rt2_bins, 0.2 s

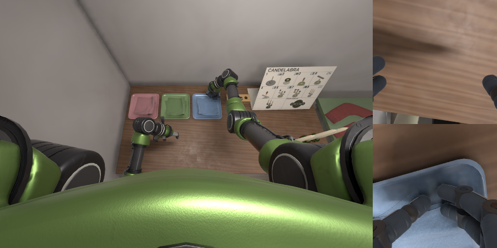R 643 -197 24, -1 -6 -100, -17 -98 6, 8, tips 0 -13 146, 12 11 147, -12 13 147. L 299 113 127, 0 2 -100, 9 -100 -2, 105, tips 0 62 146, 12 -61 147, -12 -61 147. Base. Head 0 69. Camera 89 0 897, 36 0 -93, 0 -100 0

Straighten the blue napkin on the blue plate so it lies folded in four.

0 128 129 131 128 128 128 237 128 128 128 128 128 128 128 128 128 128 128 128 128 128 128 42 128 128 128 128 128 128 128 128 128 128 128 128 128 128
